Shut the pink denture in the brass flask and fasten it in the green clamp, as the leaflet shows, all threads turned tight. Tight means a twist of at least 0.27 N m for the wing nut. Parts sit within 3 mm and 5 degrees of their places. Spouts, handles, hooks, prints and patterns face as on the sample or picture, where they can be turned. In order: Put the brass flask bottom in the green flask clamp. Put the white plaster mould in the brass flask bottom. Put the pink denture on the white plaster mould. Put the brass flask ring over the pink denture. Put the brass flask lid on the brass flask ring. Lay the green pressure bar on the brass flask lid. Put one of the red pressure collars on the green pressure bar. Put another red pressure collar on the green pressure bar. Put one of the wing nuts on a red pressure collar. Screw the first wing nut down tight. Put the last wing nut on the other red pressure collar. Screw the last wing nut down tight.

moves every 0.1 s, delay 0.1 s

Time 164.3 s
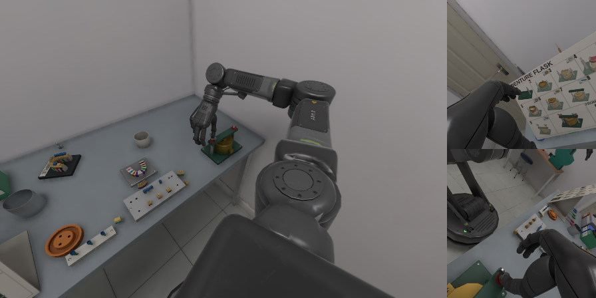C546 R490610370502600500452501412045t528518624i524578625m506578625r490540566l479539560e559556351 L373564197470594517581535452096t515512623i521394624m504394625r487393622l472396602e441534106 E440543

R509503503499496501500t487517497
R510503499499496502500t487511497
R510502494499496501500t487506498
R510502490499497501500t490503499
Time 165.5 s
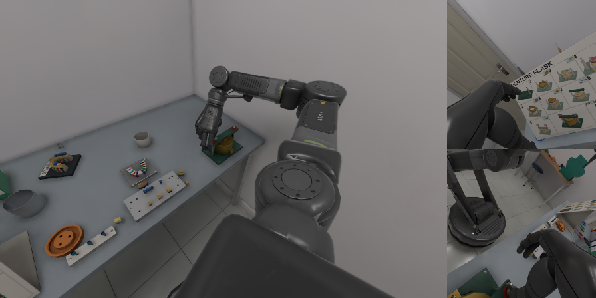C546 R495610363500600501464501407060t508503624i524578625m506578625r490540566l479539560e565554348 L373564197470594517581534452096t515512623i521394624m504394625r487393622l472396602e441534106 E440543

R485503500498496500500t511527499
R487503505497497500500t507530498
R490504508497497500500t502532497
R494504510498496501500t498532496
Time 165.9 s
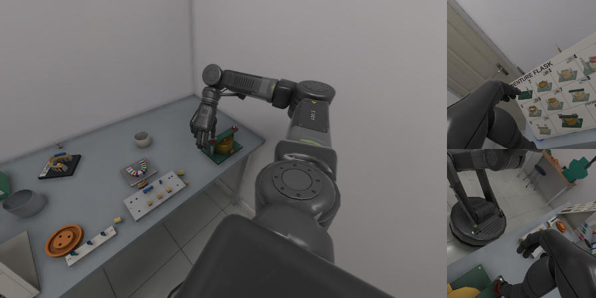C546 R491610366501600501467502406057t524506624i524578625m506578625r490540566l479539560e560556351 L373564197470594517581534452096t515512623i521394624m504394625r487393622l472396602e441534106 E440543

R498504510498496501500t494530496
R502504509498496501500t492526496
R506504507498496501500t490521496
R509504503498496501500t490516497
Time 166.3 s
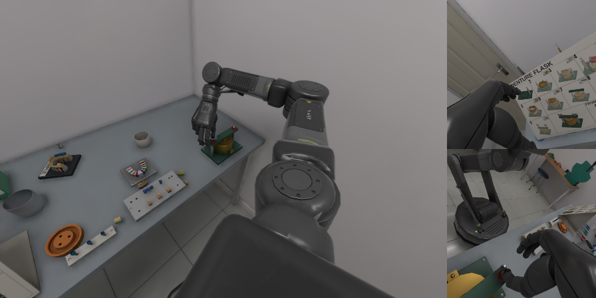C546 R492610371501600501471501404039t526524623i524578625m506578625r490540566l479539560e557556352 L373564197470594517581534452096t515512623i521394624m504394625r487393622l472396602e441534106 E440543

R511504499498496501500t488511497
R512504495t490506498
R511504491499497500500t493503499
R508503489499497500500t497500500
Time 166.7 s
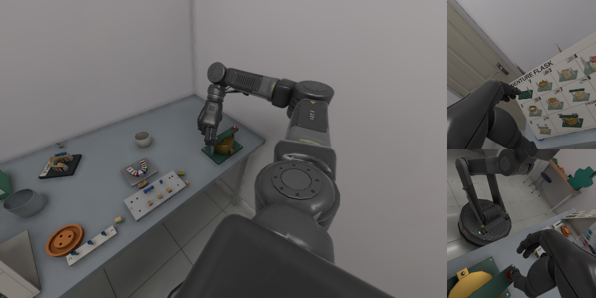C546 R497611371500600501475500403034t510529622i524578625m506578625r490540566l479539560e559556351 L373564197470594517581534452096t515512623i521394624m504394625r487393622l472396602e441534106 E440543

R504503490t502500501
R502503493t506501501
Rt509502501
Rt511502501
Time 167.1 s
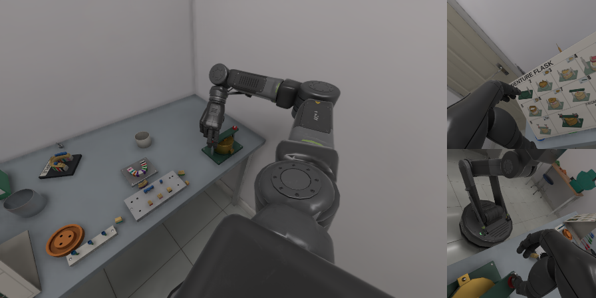C546 R499610368499600501477501403042t504520623i524578625m506578625r490540566l479539560e562555350 L373564197470594517581534452096t515512623i521394624m504394625r487393622l472396602e442534106 E440543

Rt514502501
Rt515501501
R502500499t516501501
R503494499t517501501
